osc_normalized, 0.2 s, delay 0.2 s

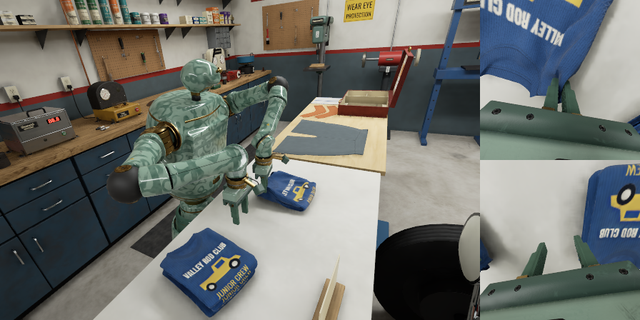R 457 -273 113, 0 0 -100, 0 -100 0, 50. L 437 -32 59, 1 -5 -100, 17 -98 5, 8. Base. Camera 790 -806 631, -46 77 -45, 88 47 -8

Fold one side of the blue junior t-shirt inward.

[0.000, 0.000, 0.000, 0.000, 0.000, 0.000, 0.09, -0.021, -0.033, -0.068, 0.000, 0.000, 0.000, 0.86, 0.000, 0.000, 0.000]
